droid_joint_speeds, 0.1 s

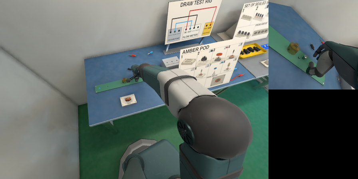R joints -79 32 98 10 0, 165 621 40, 1 5 -100, 19 98 5, 13, tips 18 27 107, 17 66 107, 7 44 74. Torso joints 491. Base. Head 64 60. Camera -31 232 625, 22 44 -87, 90 -44 0

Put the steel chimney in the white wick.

[-0.09, 0.03, -0.09, 0.02, -0.01, 0.86, 0.000, 0.000, 0.000, 0.000, 0.000, 0.000, 0.000, 0.000, 0.000, 0.000, 0.000, 0.000, 0.00, 0.00, 0.00]
